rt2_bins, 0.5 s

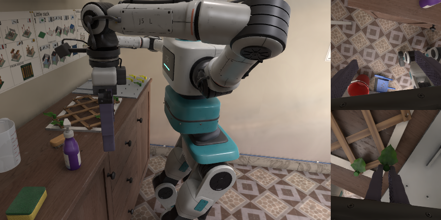R 382 -430 83, -1 0 -100, 4 -100 0, 13. L 364 346 238, 0 0 -100, 0 -100 0, 128. Base. Camera 339 860 529, -20 -89 -42, -98 20 4

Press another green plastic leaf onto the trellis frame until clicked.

0 128 128 100 128 126 128 255 128 128 128 128 128 128 0 128 128 128
